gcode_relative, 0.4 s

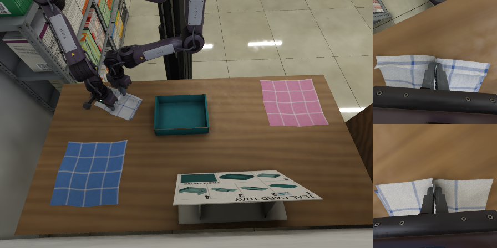R 468 -31 17, -3 0 -100, 9 -100 0, 3. L 365 -39 17, 14 1 -99, -9 100 0, 3. Base. Camera 748 585 871, -40 -25 -88, -50 87 -2

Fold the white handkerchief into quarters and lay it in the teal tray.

T1 G91 G1 X0.4 Y0.6 Z46.4 A0.0 B0.0 C0.0 S5.3
T2 G91 G1 X-0.2 Y0.4 Z45.6 A0.0 B0.0 C0.0 S0.3
